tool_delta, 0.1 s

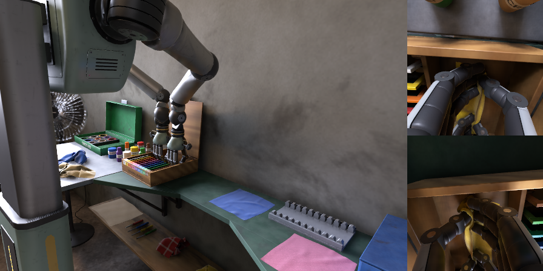R -109 429 1131, 0 100 1, -71 0 -70, 1, tips 0 -15 145, 23 -2 145, 0 3 147, -23 -1 146. L -189 429 1214, 1 100 0, 72 -1 70, 0, tips 0 14 146, 23 4 144, 0 -4 147, -23 2 146. Base. Camera 454, 1 24 97, 100 -2 0

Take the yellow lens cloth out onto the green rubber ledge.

R501500498500500500499t500511496i500500500m500493498r500497498 L500500497500500500500t500489495i500501500m500508497r500502499 B500500500
